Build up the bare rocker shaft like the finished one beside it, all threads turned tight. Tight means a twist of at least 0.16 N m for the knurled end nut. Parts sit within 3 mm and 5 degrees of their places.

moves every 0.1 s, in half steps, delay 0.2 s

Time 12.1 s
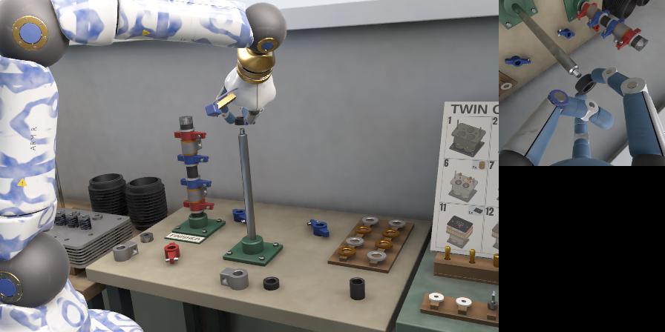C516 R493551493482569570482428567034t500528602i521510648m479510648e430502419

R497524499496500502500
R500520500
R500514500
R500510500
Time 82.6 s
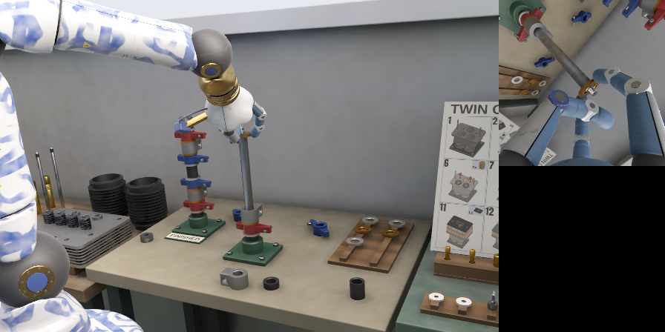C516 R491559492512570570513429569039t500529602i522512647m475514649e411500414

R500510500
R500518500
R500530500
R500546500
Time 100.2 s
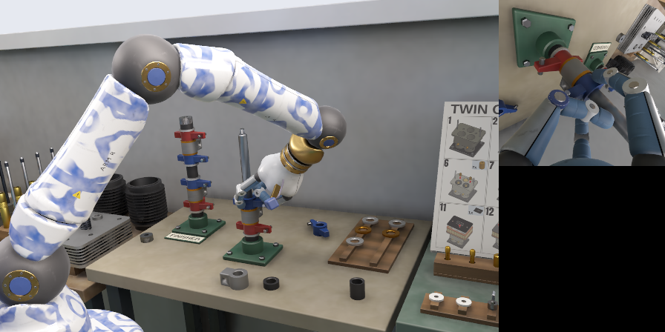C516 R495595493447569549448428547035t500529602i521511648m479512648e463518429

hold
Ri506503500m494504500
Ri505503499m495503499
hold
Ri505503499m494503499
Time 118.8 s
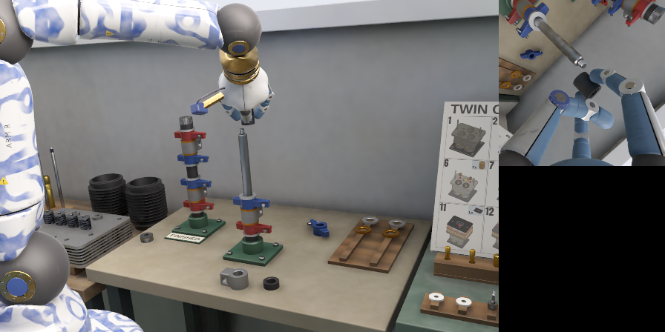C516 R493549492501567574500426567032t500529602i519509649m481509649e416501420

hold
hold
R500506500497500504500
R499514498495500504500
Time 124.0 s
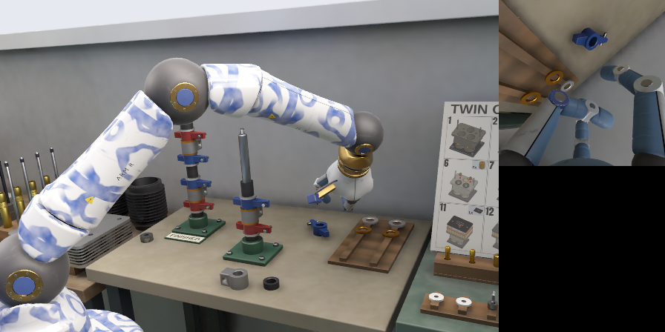C516 R546604504497577564498436577050t500529602i531518647m469518647e477534438

R548528535
R532518525
R518508514501502497500
hold
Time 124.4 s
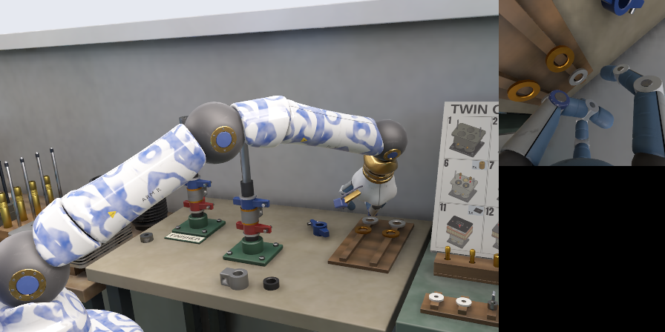C516 R558611512499579561500439579050t500529602i531518647m469518647e485550444

hold
hold
R500520500
R498538501
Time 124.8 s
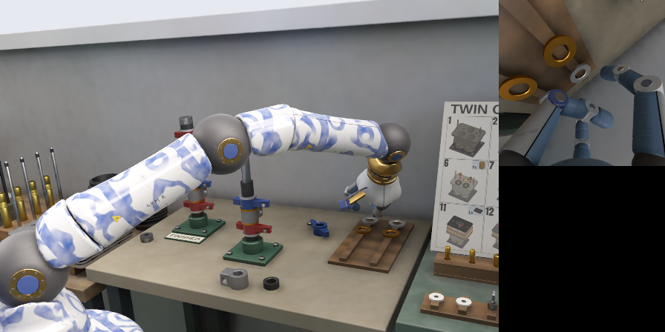C516 R560612513500579562500438579050t500529602i531518647m469518647e485551445

R500538500
R499524498
R499512498
hold
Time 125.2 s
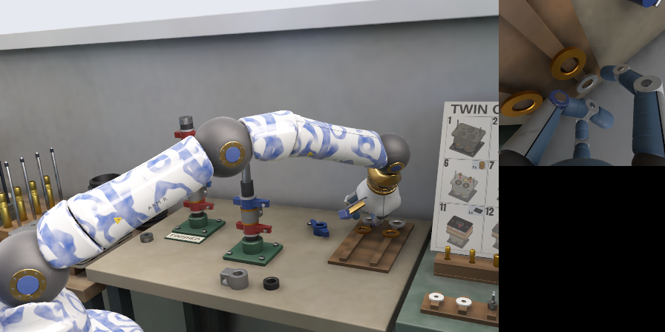C516 R559618514500579562500438579050t500529602i531518647m469518647e486553445

hold
hold
Ri497498501m504498501
Rm503498501
Ri497498501m503498501
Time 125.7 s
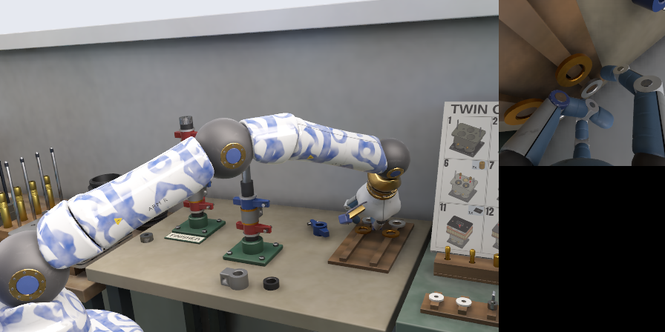C516 R559620513500579562500438579050t500529602i530517647m470517647e486553445

Ri496498500m505497500
Ri495497500m505497500
Ri495497499m505497499
Ri495497499m505497499
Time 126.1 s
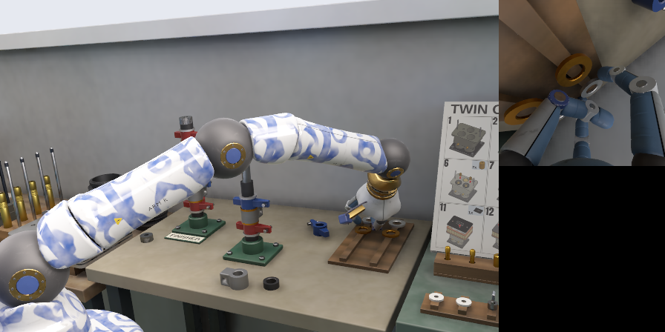C516 R559619513500579562500438579043t500529602i526515647m475514648e486553445

Ri494497499m506497498
Rm507497498
Rm508498498
Rm508499498
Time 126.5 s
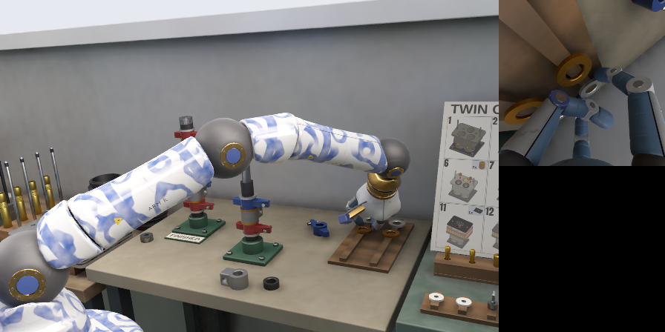C516 R559619513500579562500438579039t500529602i524513648m476512647e486553445

Rm509500498
R498498501m509501497
R488480499
R476460496
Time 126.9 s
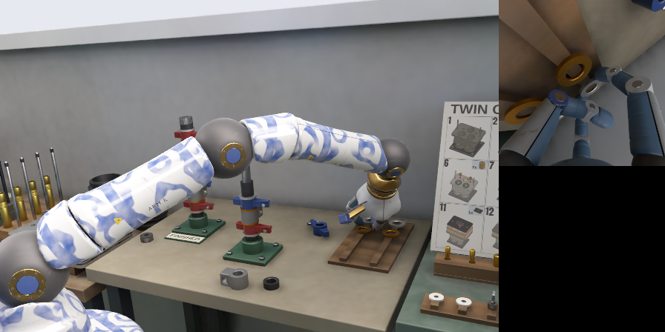C516 R559619513500579562500438579039t500529602i525512648m478513647e486553445

R460438490500502500500
R450424488503502501500
R439416489
R435418489
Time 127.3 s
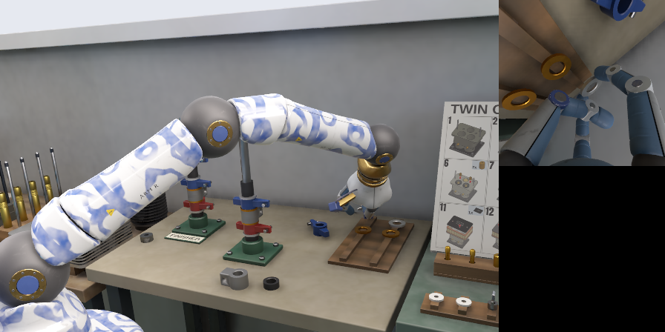C516 R552608512501578563501437578039t500529602i526512648m479513647e479538442

R430418489501500502500
R429418490
R429418492
R429418492502500499500
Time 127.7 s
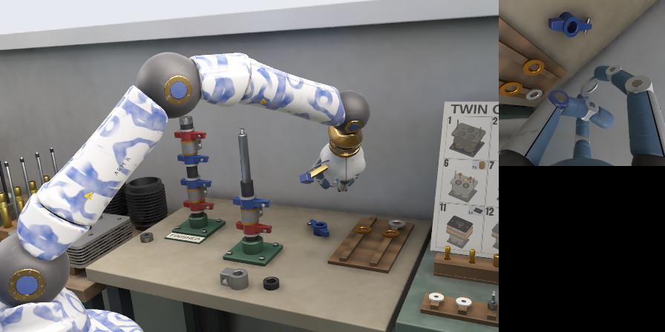C516 R538591509502577564502436577039t500529602i526512648m479513647e465522437

R429420490
R428420488
R430420489501498502500
R430420487
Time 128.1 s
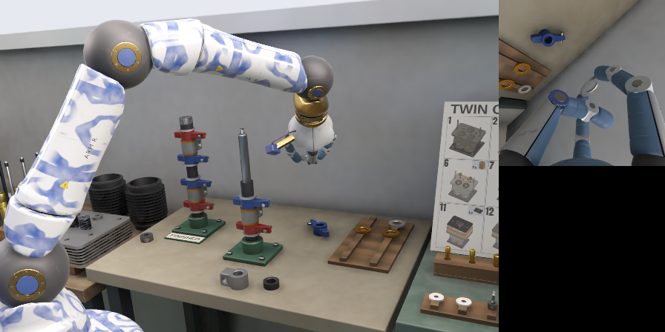C516 R522574507503577564501436577039t500529602i526512648m479513647e450510432

R426424485501500502500
R424428481501500502500
R427436473501498502500
R433448468
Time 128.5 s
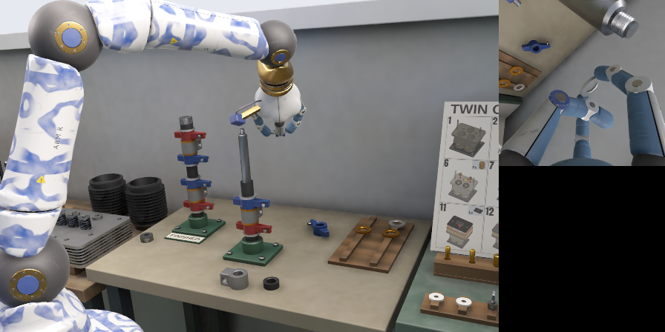C516 R507558504503576565502435576039t500529602i526512648m479513647e434504426

R444470462
R457490461498496501500
R473506462
R485512469498496501500
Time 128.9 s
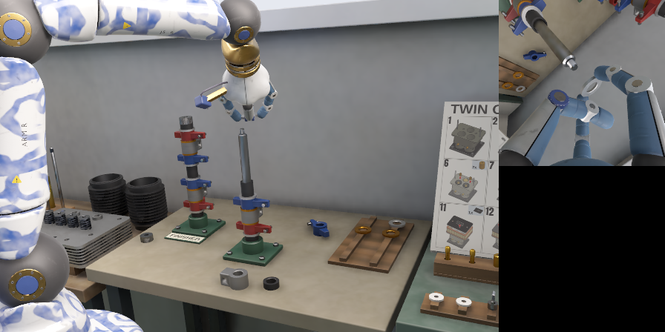C516 R495551496502576565501435576039t500529602i526512648m479513647e421501421

R494510483
R499504494
R499500498498500501500
R500500500
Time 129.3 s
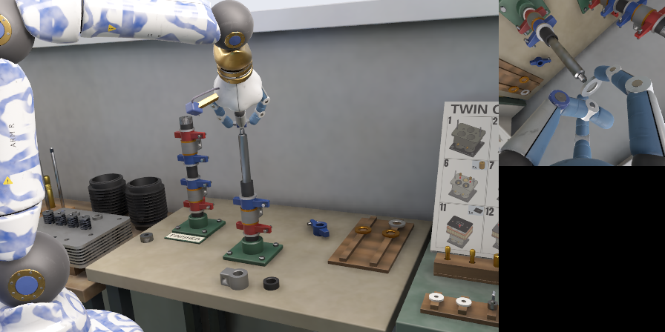C516 R492553492501576565500435576039t500529602i526512648m479513647e418501420

hold
R500502500
R501508497499500507500
R503516496496500515500
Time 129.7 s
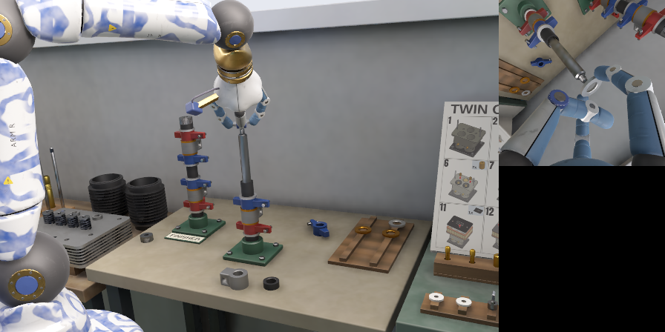C516 R492554492500577564500436577039t500529602i526512648m479513647e418501420

R504522498497500512500
R502520499
R499514498
R500510500
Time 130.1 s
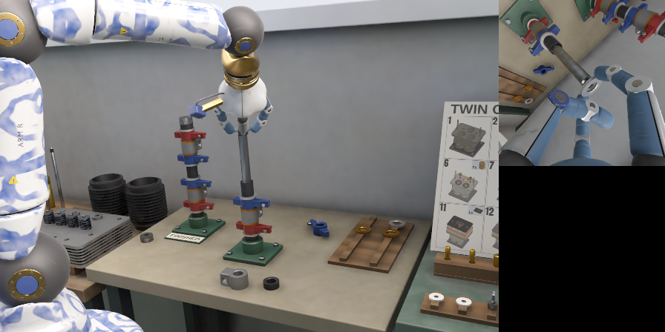C516 R493557492495577563505437577039t500529602i526512648m479513647e422501421

R500506500
hold
hold
hold
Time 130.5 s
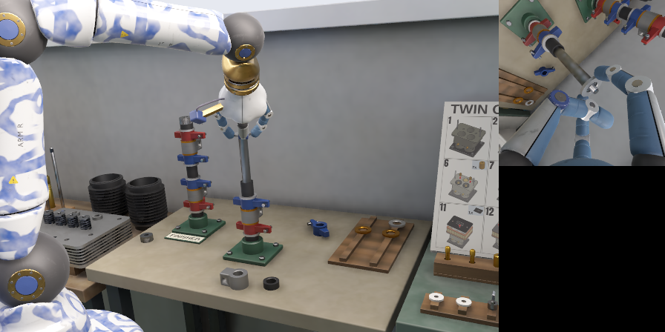C516 R493559492495577563505437577039t500529602i526512648m479513647e422501421

R500504500501500502500
R499510498
R499520498
R500530500
R500546500
R500558500
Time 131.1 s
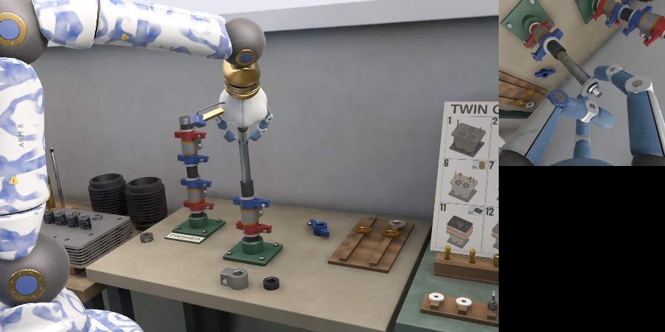C516 R492562491494577564505437577039t500529602i526512648m479514647e423501421

R499560498
R499558498
R499550498
R500538500
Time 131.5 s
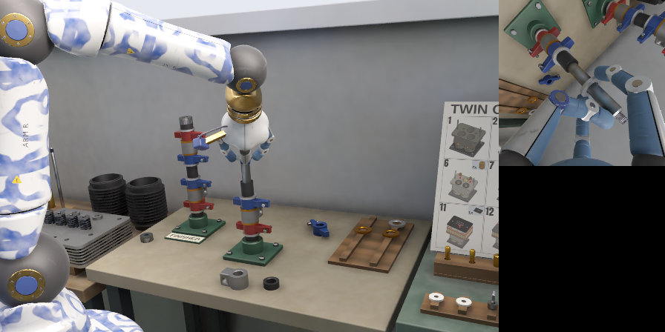C516 R493574492494577564505436577039t500529602i526512648m479514647e425502422

R500526500
R499520498
R499512498
hold
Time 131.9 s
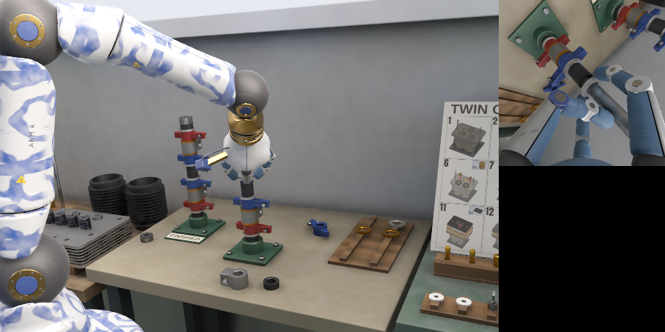C516 R493582492494577564505437577039t500529603i526512648m479514647e428502423

hold
hold
hold
Ri504503500m496502500
